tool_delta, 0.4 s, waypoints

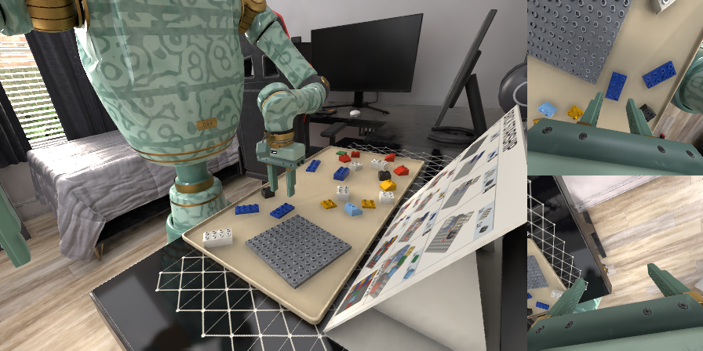R -260 128 126, 0 100 0, -74 0 -67, 110. L 25 301 570, 1 100 1, -77 0 64, 41. Base. Camera 372, -3 42 91, 100 7 0

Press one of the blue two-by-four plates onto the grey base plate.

R500500500 L510499512500500507500 B500500500
